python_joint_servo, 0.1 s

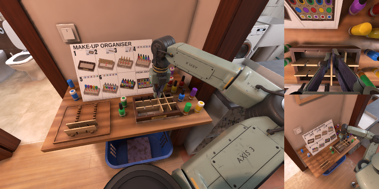R joints 68 106 -78 111 -70 95 34, 661 -70 67, 0 1 -100, 20 -98 -1, 4. Torso joints 543. Base. Camera 238 1 476, 72 1 -70, 1 -100 0
arm.servo_j([1.179, 1.846, -1.355, 1.934, -1.230, 1.663, 0.600])
arm.gripper.move(0.004)
torso.move(0.543)
base.move(0.000, 0.000, 0.000)

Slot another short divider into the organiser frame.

arm.servo_j([1.179, 1.845, -1.356, 1.934, -1.230, 1.662, 0.600])
arm.gripper.move(0.014)
